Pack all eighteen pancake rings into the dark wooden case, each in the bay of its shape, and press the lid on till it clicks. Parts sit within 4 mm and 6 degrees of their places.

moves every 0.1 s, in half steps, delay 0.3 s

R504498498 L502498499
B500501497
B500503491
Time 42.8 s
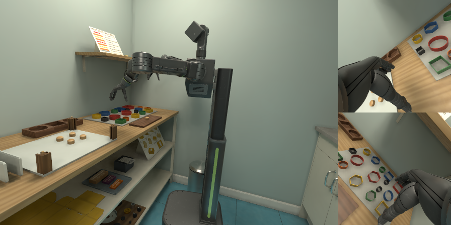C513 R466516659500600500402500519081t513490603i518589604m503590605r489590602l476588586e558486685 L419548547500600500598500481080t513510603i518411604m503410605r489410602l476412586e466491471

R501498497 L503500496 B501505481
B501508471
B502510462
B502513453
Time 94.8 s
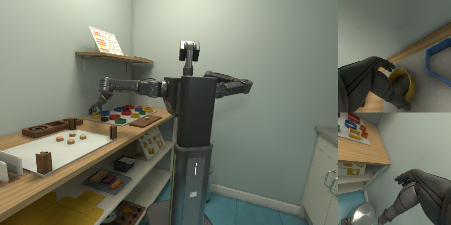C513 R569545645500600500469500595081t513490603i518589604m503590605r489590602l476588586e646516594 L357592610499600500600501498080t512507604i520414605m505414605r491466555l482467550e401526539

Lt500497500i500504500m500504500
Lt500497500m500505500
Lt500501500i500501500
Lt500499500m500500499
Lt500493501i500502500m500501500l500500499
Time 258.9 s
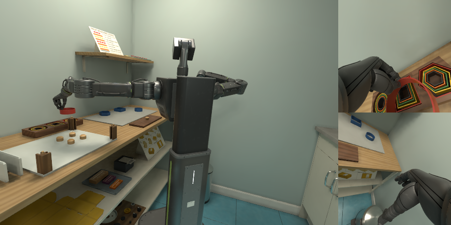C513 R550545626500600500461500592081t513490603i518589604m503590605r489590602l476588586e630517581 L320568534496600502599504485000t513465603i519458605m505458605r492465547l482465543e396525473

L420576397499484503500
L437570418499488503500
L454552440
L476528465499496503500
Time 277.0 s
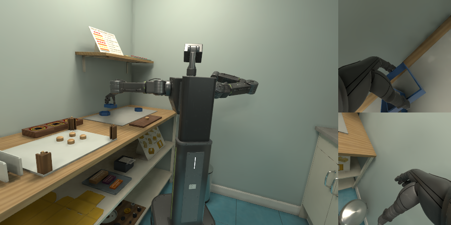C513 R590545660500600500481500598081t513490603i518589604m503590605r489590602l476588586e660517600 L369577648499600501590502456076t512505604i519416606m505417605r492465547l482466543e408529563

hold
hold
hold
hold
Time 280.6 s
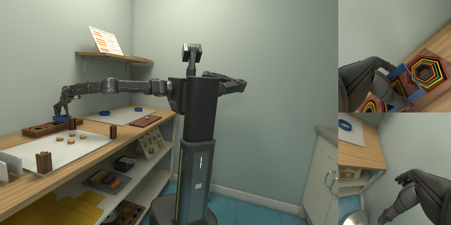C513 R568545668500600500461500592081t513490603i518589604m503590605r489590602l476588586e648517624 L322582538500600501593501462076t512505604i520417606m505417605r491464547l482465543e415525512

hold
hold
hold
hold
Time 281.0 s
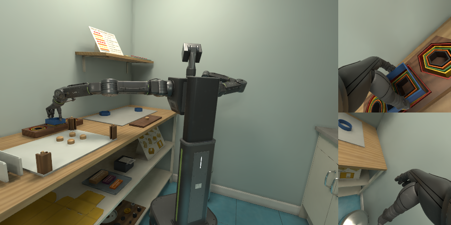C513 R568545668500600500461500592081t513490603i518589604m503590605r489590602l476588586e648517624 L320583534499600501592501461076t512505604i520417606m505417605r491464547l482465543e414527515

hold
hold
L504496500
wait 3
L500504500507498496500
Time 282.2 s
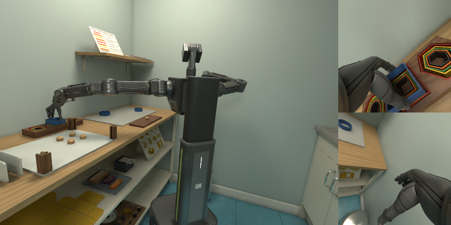C513 R568545668500600500461500592081t513490603i518589604m503590605r489590602l476588586e648517624 L320584535501600506593501462076t512505604i520417606m505417605r491464547l482465543e413528518

hold
hold
hold
hold
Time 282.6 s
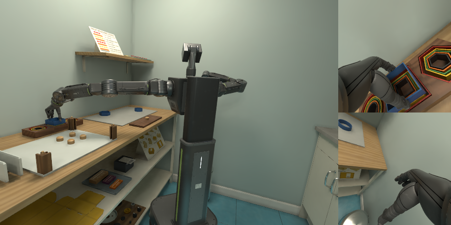C513 R568545668500600500461500592081t513490603i518589604m503590605r489590602l476588586e648517624 L319584534501600507593501462076t512505604i520416606m505417605r491464547l482465543e413528519

L505494497
L509492496
hold
L505494497
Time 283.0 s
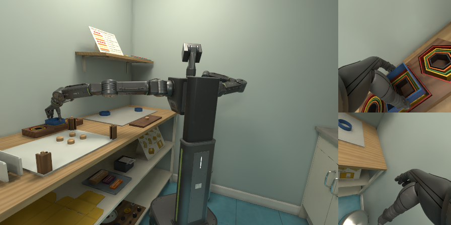C513 R568545668500600500461500592081t513490603i518589604m503590605r489590602l476588586e648517624 L319584535501600507593501462076t512505604i520416606m505417605r491464547l482465543e413528519

hold
hold
hold
hold
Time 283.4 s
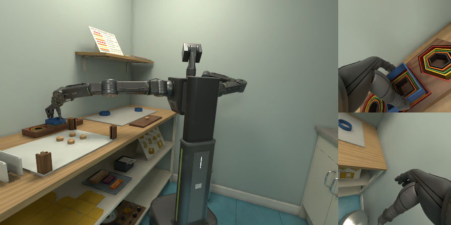C513 R568545668500600500461500592081t513490603i518589604m503590605r489590602l476588586e648517624 L320583534501600507593501462076t512505604i520416606m505417605r491464547l482465543e413528517

L504498498499502503500
L505500497500502504500
hold
hold
hold
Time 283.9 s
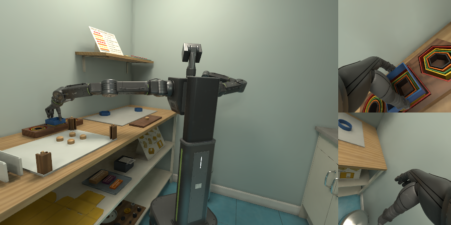C513 R568545668500600500461500592081t513490603i518589604m503590605r489590602l476588586e648517624 L320584534500600506592502462076t512505604i520416606m505417605r491464547l482465543e414528517

hold
hold
hold
L502498499
L502502499501498502500
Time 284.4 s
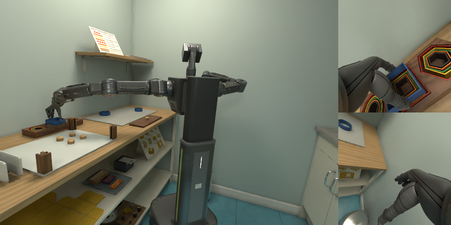C513 R568545668500600500461500592081t513490603i518589604m503590605r489590602l476588586e648517624 L320584534500600506592503462076t512505604i520416606m505417605r491464547l482465543e414527516

L500508500
L502510499
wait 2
L502496499
hold
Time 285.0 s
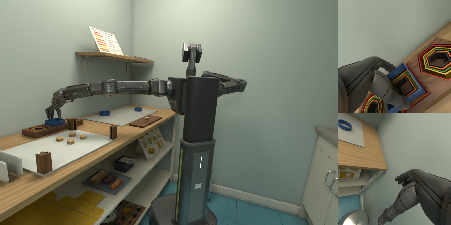C513 R568545668500600500461500592081t513490603i518589604m503590605r489590602l476588586e648517624 L320585534499600507593504462076t512505604i520416606m505417605r491464547l482465543e414528516

hold
hold
hold
hold
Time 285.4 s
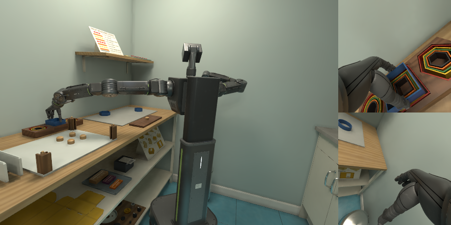C513 R568545668500600500461500592081t513490603i518589604m503590605r489590602l476588586e648517624 L320585534499600507593503462076t512505604i520416606m505417605r491464547l482465543e414528516

L503494496
L503490496
L504488498
L502486499
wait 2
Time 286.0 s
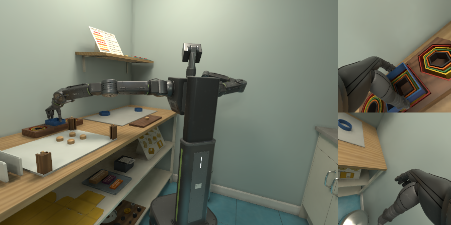C513 R568545668500600500461500592081t513490603i518589604m503590605r489590602l476588586e648517624 L320584534499600507593503462076t513505604i520416606m505417605r491464547l482465543e414527516

hold
hold
L504498498
L504500500
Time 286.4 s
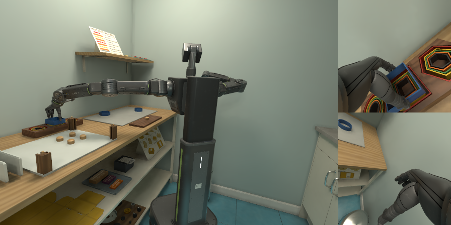C513 R568545668500600500461500592081t513490603i518589604m503590605r489590602l476588586e648517624 L320583534499600507593503462076t513505604i520416606m505417605r491464547l482465543e414527516

L504502500500502500500
L504506500
L504510498
L503512496498500501500
hold
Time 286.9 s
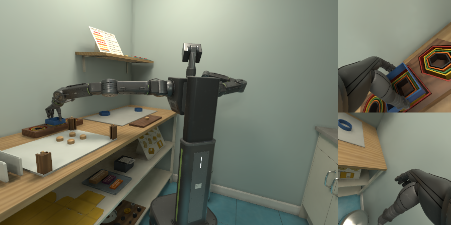C513 R568545668500600500461500592081t513490603i518589604m503590605r489590602l476588586e648517624 L320584534499600507592503462076t513505604i520416606m505417605r491464547l482465543e414527516

hold
hold
hold
L503500501
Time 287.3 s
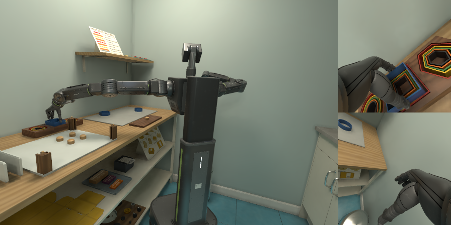C513 R568545668500600500461500592081t513490603i518589604m503590605r489590602l476588586e648517624 L320586534499600506592503462076t513505604i520416606m505417605r491464547l482465543e414528516

L503506501
L502510499
L502512499
L502512499
hold
L504504498
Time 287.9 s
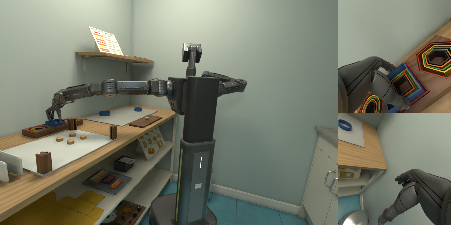C513 R568545668500600500461500592081t513490603i518589604m503590605r489590602l476588586e648517624 L320587534499600506592503462076t513505604i520416606m505417605r491464547l482465543e414528517

hold
hold
hold
Lt499504500i500499500m500501500l501500500
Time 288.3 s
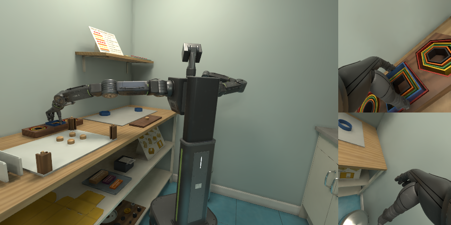C513 R568545668500600500461500592081t513490603i518589604m503590605r489590602l476588586e648517624 L320589534499600506592503462076t513505604i520416606m505417605r491464547l482465543e413529517

Lm500501500
Lt498504499m500500501
Lt498509496m500499500
L502498499t499507497i500501500m500499500
Lt500503499i500501500
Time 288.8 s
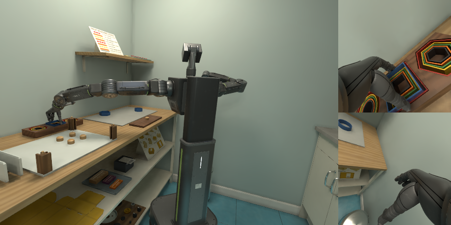C513 R568545668500600500461500592081t513490603i518589604m503590605r489590602l476588586e648517624 L320589534499600506592503462079t512509604i520416606m505417605r491464547l482464543e413529517

Lt501497501
hold
Lt501499501i500496499
Lt500500501
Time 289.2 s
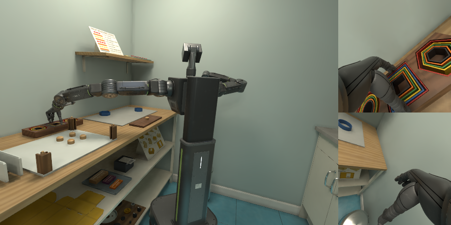C513 R568545668500600500461500592081t513490603i518589604m503590605r489590602l476588586e648517624 L320589534499600506592503462080t510515601i520419607m505416605r491464547l482464543e413529517

hold
Lt500501500
hold
hold
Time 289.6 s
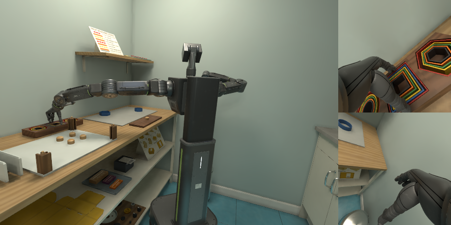C513 R568545668500600500461500592081t513490603i518589604m503590605r489590602l476588586e648517624 L320589534499600506592503462080t511513602i519417606m505416605r491464547l482464543e413529517

L502486499t501498501i500494498m500494500r500503508l500503507
L504474503l501502507
L512468519r500502507
L522470540500498500500l500500502
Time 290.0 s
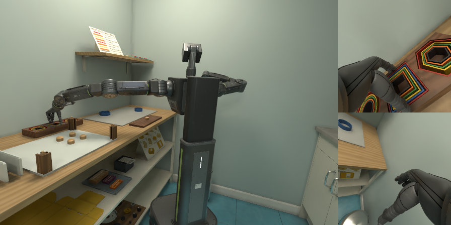C513 R568545668500600500461500592081t513490603i518589604m503590605r489590602l476588586e648517624 L320588534499600506592503462080t512512602i519415606m505414606r491466551l482466546e413529517

L537474578l500500501
L551478611500496500500
L561482635498496501500
L564486642498496501500
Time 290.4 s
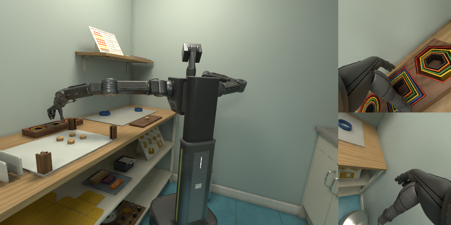C513 R568545668500600500461500592081t513490603i518589604m503590605r489590602l476588586e648517624 L323584540499600506593503463080t512511603i519413605m505411605r491466555l482467550e415526513

L565490644498496501500
L564494642499496498500
L564496642499496498500
L564498642500496500500
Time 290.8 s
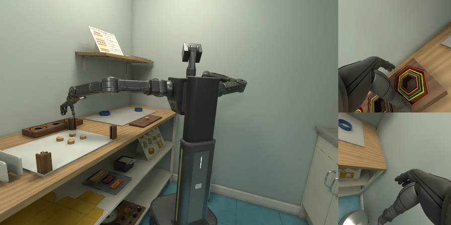C513 R568545669500600500461500592081t513490603i518589604m503590605r489590602l476588586e648517624 L333582565499600504594503465080t512511603i519413605m505411605r491466555l482467550e416524511

L565500644498496501500
L565502644498496501500
L565502644498496501500
L564506642498496501500e483524596
